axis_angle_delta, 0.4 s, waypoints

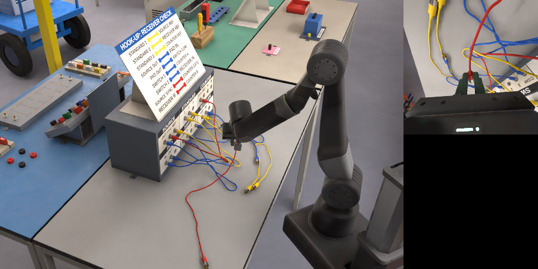R 453 169 127, 40 -19 -90, 43 90 0, 14. Camera -656 863 1136, 72 -36 -60, -44 -90 0

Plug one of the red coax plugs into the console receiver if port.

position: 10.1 -9.1 0.5; rotation: 0.00 -0.02 1.00 27.4; gripper: 0.0
